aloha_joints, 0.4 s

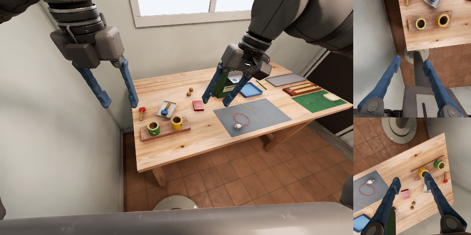R joints 110 52 -82 121 -98 109 -144, 404 -154 305, 2 25 -97, -2 97 24, 66. L joints 112 40 -71 121 -110 138 -146, 349 142 358, 1 0 -100, -5 -100 0, 62. Camera 97 -3 573, 65 -3 -76, -4 -100 0
[1.959, 0.696, -1.243, 2.105, -1.923, 2.404, -2.553, 0.50, 1.926, 0.911, -1.436, 2.104, -1.719, 1.902, -2.507, 0.53]

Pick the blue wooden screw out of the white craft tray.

[1.814, 0.608, -1.383, 1.950, -2.095, 2.213, -2.683, 0.27, 1.562, 1.236, -1.308, 2.232, -1.527, 1.337, -2.517, 0.30]
